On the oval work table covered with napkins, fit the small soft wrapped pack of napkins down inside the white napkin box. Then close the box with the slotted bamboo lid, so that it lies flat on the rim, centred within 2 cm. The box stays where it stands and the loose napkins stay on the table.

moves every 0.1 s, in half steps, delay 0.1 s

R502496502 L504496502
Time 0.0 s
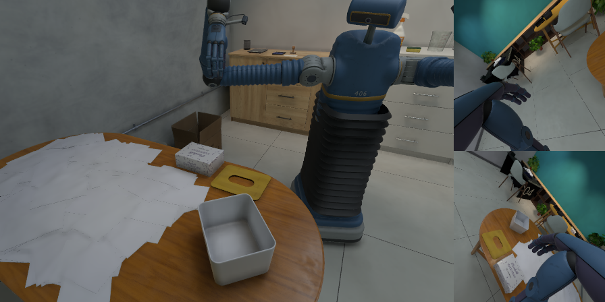C531 R496550474500600500488500401116t515473639i523611642m506611642r489611637e482580585 L631543356500600500512500599116t515527639i523389642m506389642r490388637e734547428

R500504498498502500500 L504496502
R495518492498504500500
R484538481496508500500
R474558470494512499500
R467574463492516497500
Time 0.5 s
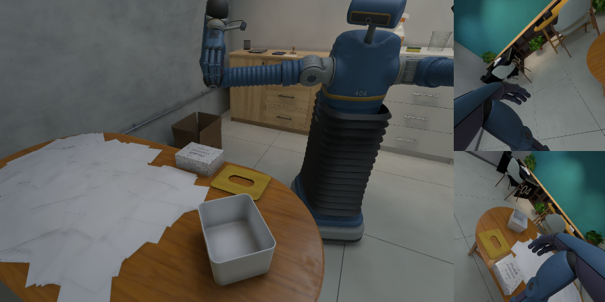C531 R493556471501600498484498401116t515473639i523611642m506611642r489612637e483583585 L632543356500600500512500599116t515527639i523389642m506389642r490388637e734547428

R465582459490518497500
R464586457490518497500
R464586455490520499500e506526521
R462588455490520499500
R464588457490518499500
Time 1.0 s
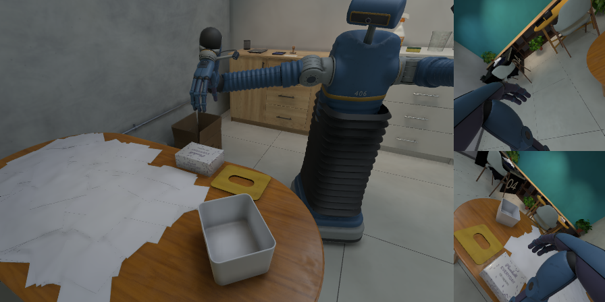C531 R483579459502600491468492406116t515473639i523611642m506611642r489612637e484592590 L632543356500600500512500599116t515527639i523389642m506389642r490388637e734547428

R465588459490518497500
R467590461490518499500
R473588466490514499500
R480584474492510499500e505510512
R487570485496506500500
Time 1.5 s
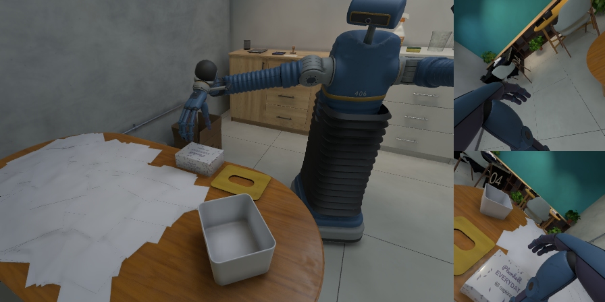C531 R474603448502598483455485412116t515473639i523611642m506611642r489612637e486598593 L632543356500600500512500599116t515527639i523389642m506389642r490388637e734547428

R495548494498504500500
R500526500
hold
R504498502
hold
